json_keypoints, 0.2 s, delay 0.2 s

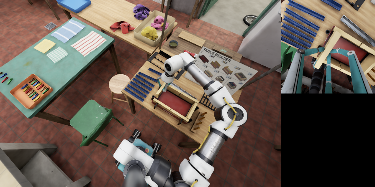R 539 101 164, 0 2 -100, -6 -100 -2, 13, tips 0 -20 200, 6 7 197, -6 7 197. Base. Camera 105 29 971, 34 22 -91, 53 -85 0
{"arm": {"points": [538.7, 98.4, 284.4, 539.5, 116.9, 164.7, 537.5, 84.2, 164.1], "thumb": [0.0, -20.1, 199.8], "index": [6.1, 6.7, 197.3], "middle": [-6.5, 6.5, 197.4]}, "base": [0.0, 0.0, 0.000]}

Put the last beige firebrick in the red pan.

{"arm": {"points": [537.6, 100.1, 282.2, 538.3, 119.5, 162.7, 536.7, 88.0, 161.8], "thumb": [0.0, 9.5, 188.3], "index": [0.9, -14.0, 191.2], "middle": [-3.5, -13.5, 192.4]}, "base": [0.0, -0.1, 0.000]}
